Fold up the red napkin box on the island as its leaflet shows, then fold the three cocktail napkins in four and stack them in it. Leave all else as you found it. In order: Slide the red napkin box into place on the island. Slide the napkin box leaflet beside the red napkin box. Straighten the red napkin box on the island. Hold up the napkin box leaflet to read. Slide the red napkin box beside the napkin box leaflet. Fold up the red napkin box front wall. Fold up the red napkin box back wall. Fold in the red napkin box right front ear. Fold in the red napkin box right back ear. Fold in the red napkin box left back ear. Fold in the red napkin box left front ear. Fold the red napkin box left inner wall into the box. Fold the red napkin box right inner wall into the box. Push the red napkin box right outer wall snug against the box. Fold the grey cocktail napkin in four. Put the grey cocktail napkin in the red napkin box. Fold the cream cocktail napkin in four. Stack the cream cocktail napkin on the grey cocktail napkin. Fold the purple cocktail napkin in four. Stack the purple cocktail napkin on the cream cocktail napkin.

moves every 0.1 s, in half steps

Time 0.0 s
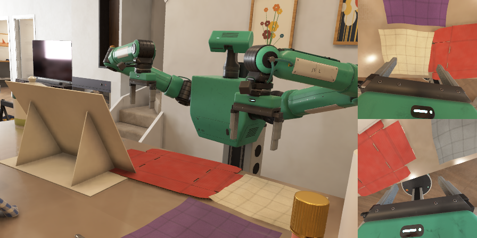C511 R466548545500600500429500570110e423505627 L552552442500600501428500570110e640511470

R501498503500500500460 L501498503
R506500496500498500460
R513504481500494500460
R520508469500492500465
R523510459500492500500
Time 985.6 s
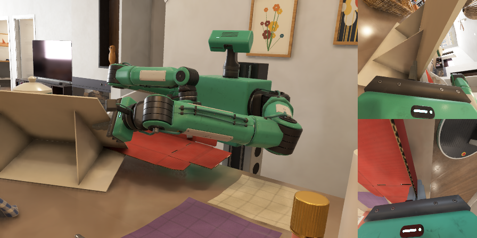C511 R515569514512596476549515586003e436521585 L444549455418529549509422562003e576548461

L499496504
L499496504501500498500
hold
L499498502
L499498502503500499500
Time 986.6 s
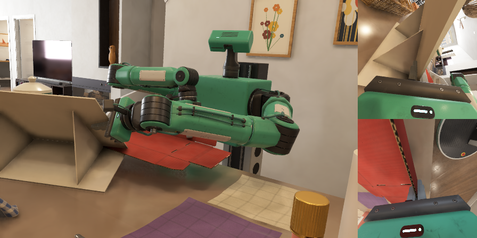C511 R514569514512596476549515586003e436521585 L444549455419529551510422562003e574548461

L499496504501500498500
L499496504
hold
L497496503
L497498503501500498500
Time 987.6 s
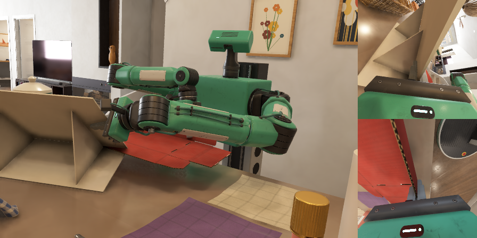C511 R514569514512596476549515586003e436521585 L443549455420530552511422562003e572547462

hold
hold
hold
hold
hold
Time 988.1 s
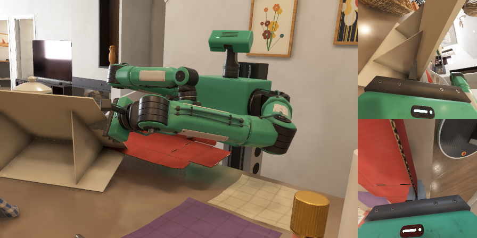C511 R515569514512596476549515586003e436521585 L443549455420530552511422562003e572548462

hold
hold
hold
hold
hold
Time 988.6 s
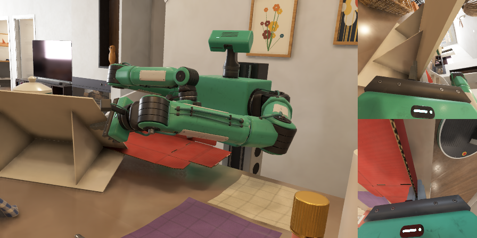C511 R514569514512596476549515586003e436521585 L443549455420529552512422562003e572548462

hold
hold
hold
hold
hold
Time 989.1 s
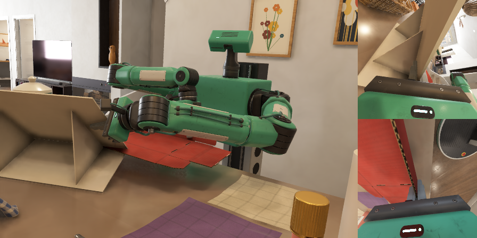C511 R515569514512596476549515586003e436521585 L443549455420530552512422562003e572548462

hold
hold
hold
hold
hold
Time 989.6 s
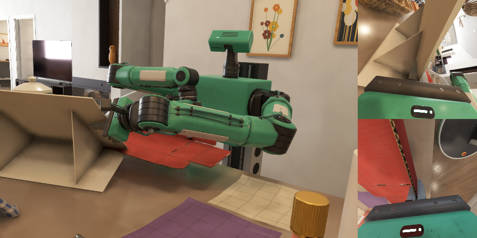C511 R515569514512596476549515586003e436521585 L443549455420529552512422562002e572548462

hold
hold
hold
hold
hold
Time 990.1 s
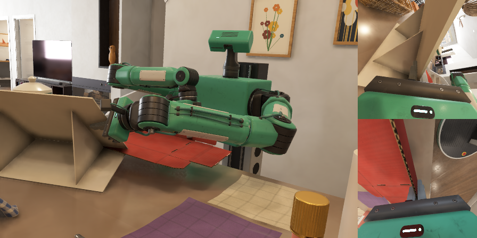C511 R515569514512596476549515586003e436521585 L443549455420529552512422562003e572548462

hold
L499498502503500499500
hold
L499498504
L499496504501500498500
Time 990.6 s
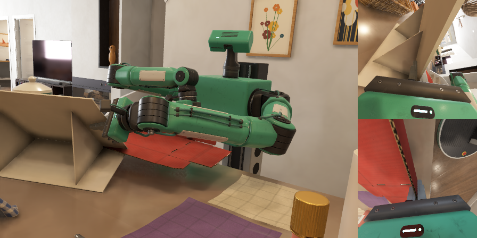C511 R514569514512596476549515586002e436521585 L443549455420529552512422561003e571548462

hold
L499496504501500498500
L497496503501502498500e480508508
Le482512508
hold
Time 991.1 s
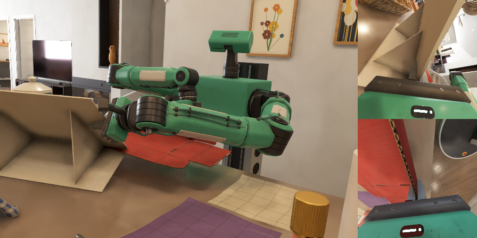C511 R514569514512596475549516586002e436521585 L442549455421529554513422561002e570549463

hold
L499496504500500500500
hold
L497496503501502498500
hold
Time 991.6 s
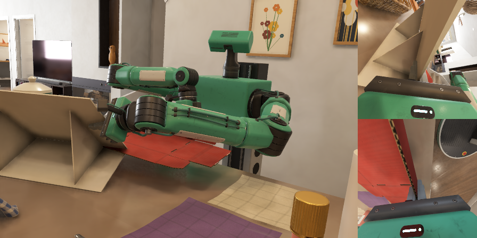C511 R514569514512597477549515586003e436521585 L442549455421529554513422561003e569549463

L497496501
hold
hold
L499498504500502500500
L497498503
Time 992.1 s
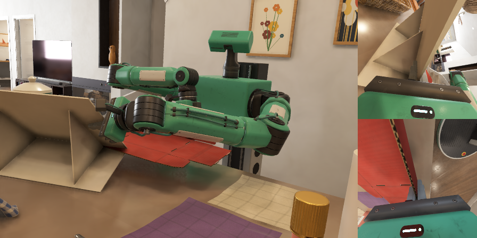C511 R514569514512596476549515586003e436521585 L442549455422529556514422561003e568549464

hold
hold
hold
hold
hold
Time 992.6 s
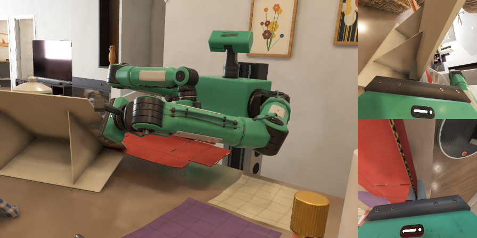C511 R514569514512596476549515586003e436522585 L441549455422529556515422560003e567549464

hold
hold
hold
hold
hold
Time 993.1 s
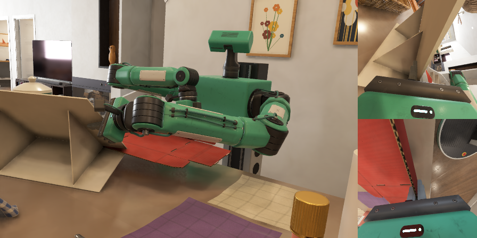C511 R514569514512596476549515586003e436521585 L441549455422529556515422561003e567549464

hold
hold
hold
hold
hold
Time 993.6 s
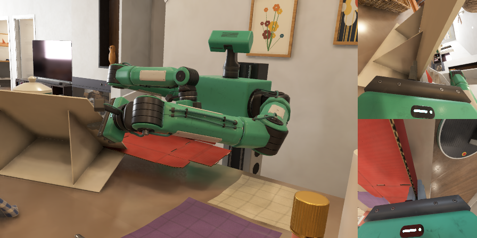C511 R515569514512596476549515586003e436521585 L441549455423529556515422561003e567549464

hold
hold
hold
hold
hold
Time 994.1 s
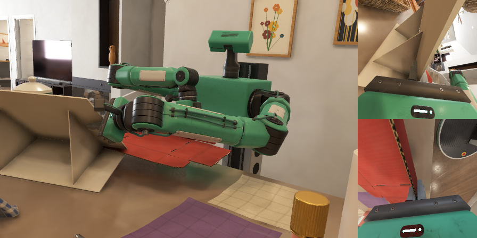C511 R514569514512597477549514586003e436521585 L441549455422529556515422561003e567549464

hold
hold
hold
hold
hold
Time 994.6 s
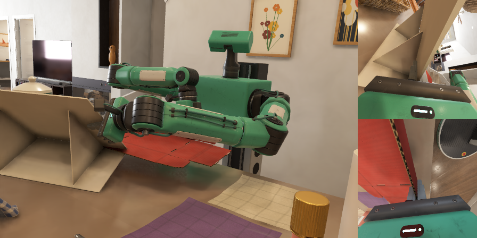C511 R514569514512597477549514586003e436521585 L441549455422529556515422561003e567549464

hold
hold
L501498503
hold
hold
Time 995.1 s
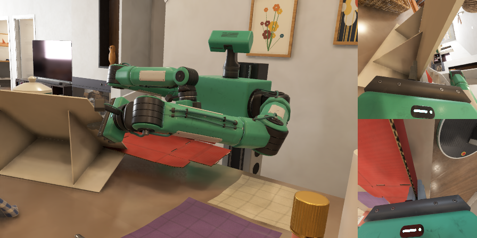C511 R515569514513596476549515586003e436522585 L441549455422529556515422561003e567549464

hold
L499498504501500498500
hold
hold
L499496502501500498500
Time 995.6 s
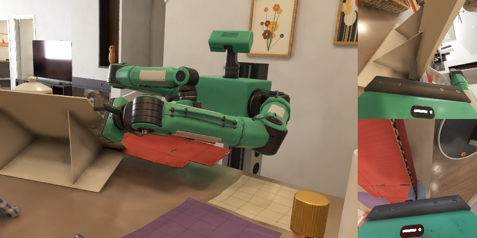C511 R514569514512597477549514586003e436521585 L441549455423529556515422561003e566549464

L499498502
L499498504501502498500
hold
L499496504
hold
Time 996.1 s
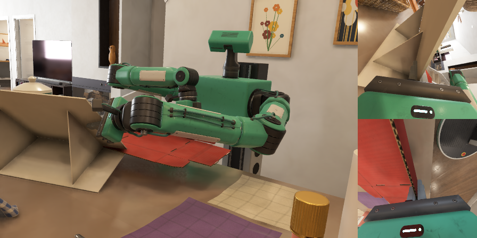C511 R515569514512596476549515586003e436521585 L441549455423529557516422560003e565549464

L499496504501502498500
hold
L499498504
L499498502498502499500
L497496501498502499500
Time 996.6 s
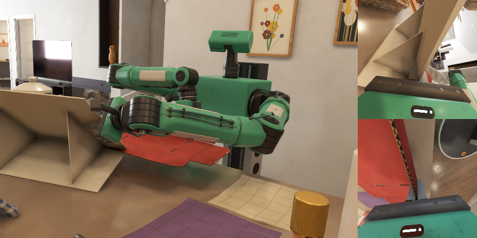C511 R514569514512596476550515586003e436521585 L440549455424529558517422560003e564548465

hold
L499498504501502498500
hold
L499498504
L499496502498502499500
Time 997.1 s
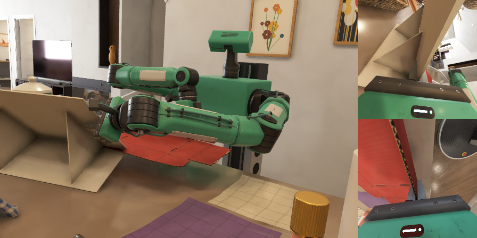C511 R514569514511596476549516586003e436521585 L440549455425529559517422560003e562548465

L497498501
hold
hold
L501498504
hold
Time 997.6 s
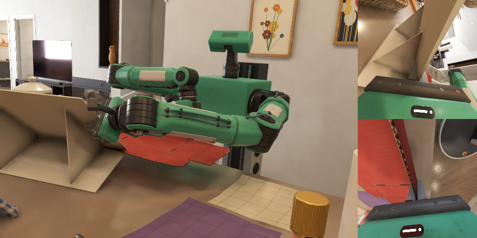C511 R514569514512596476549516586003e436521585 L440549455425529560518422560002e562548466

L501496503501500498500
hold
hold
hold
hold
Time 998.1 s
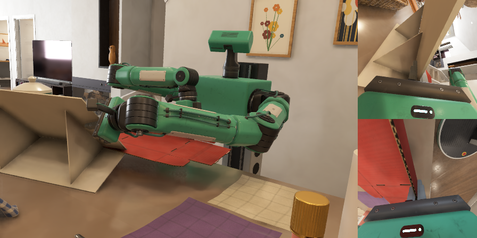C511 R514569514512596476549515586003e436521585 L440549455426529560518422560003e561548466

hold
L499498504
hold
hold
hold
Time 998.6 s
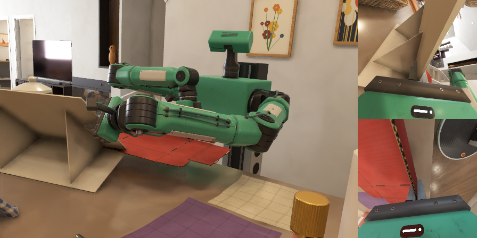C511 R515569514512596476549515586003e436521585 L440549455426529561519422560003e561548466

hold
hold
L501498503
hold
hold
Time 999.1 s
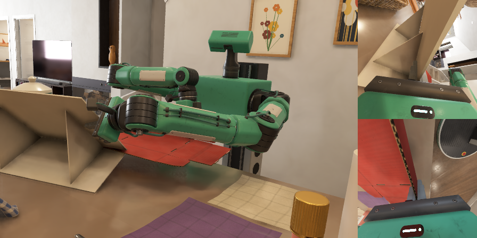C511 R514569514512596477549515586003e436522585 L440549455426529560518422560003e561548466

hold
hold
hold
hold
hold
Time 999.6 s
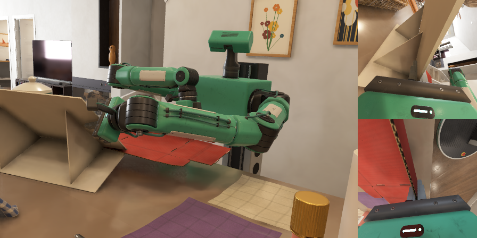C511 R515569514512596477549515586003e436521585 L440549455426529561519422560003e561548466

hold
hold
hold
hold
hold
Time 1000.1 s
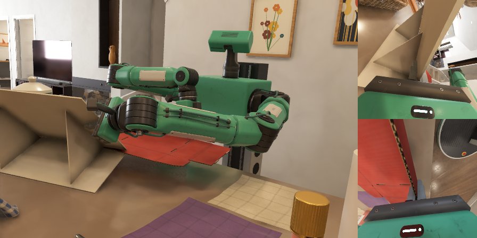C511 R514569514512596476549515586003e436522585 L440549455426529560519422560003e561548466

hold
hold
L499498502
L499498502501500498500
L499498504501500498500
